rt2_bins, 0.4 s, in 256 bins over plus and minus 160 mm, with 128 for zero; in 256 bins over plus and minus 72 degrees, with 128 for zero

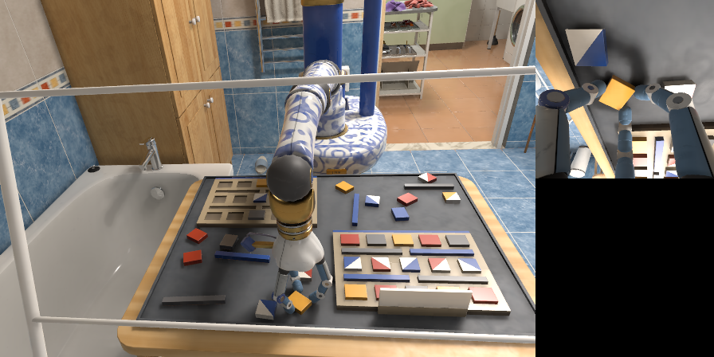R 731 -44 26, 6 5 -100, -80 60 -2, 35, tips 0 -35 147, 18 11 146, -17 10 147. Base. Camera 1232 -4 593, -84 -14 -52, -12 99 -8

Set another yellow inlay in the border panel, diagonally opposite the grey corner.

0 126 126 134 128 128 125 225 128 125 127 125 126 126 131 125 126 128 128 128
